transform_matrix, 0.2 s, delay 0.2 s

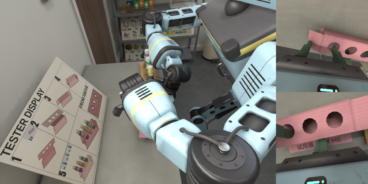R 412 90 17, 42 0 -91, 1 -100 1, 0. L 444 205 52, -19 1 -98, 2 -100 -1, 67. Base. Camera 437 568 594, 7 -71 -70, -100 -1 -9
right matrix: 0.906 0.006 0.422 0.412 0.008 -1.000 -0.002 0.090 0.422 0.005 -0.906 0.017; gripper: 0.000
left matrix: 0.981 0.023 -0.194 0.444 0.025 -1.000 0.006 0.205 -0.194 -0.011 -0.981 0.052; gripper: 0.067
base: 0.000 0.000 0.000

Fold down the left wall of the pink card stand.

right matrix: 0.911 0.007 0.412 0.412 0.009 -1.000 -0.003 0.090 0.412 0.007 -0.911 0.008
left matrix: 0.979 0.058 -0.195 0.448 0.059 -0.998 -0.001 0.205 -0.195 -0.011 -0.981 0.052
